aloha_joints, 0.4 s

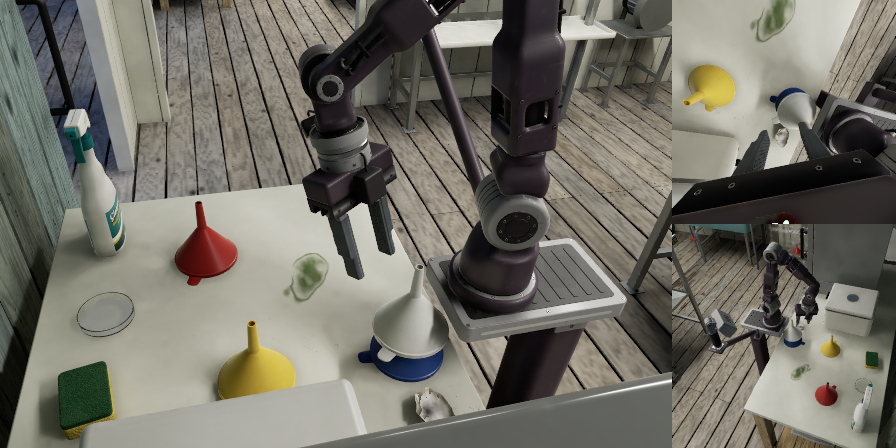R joints 16 4 16 127 10 63 -125, 299 -8 202, -23 17 -96, -85 -51 11, 50. Camera 487 527 692, -20 -77 -61, -97 23 3
[0.287, 0.077, 0.283, 2.215, 0.166, 1.092, -2.187, 0.45]

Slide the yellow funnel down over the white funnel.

[0.232, 0.041, 0.270, 2.213, 0.159, 0.921, -1.543, 0.45]
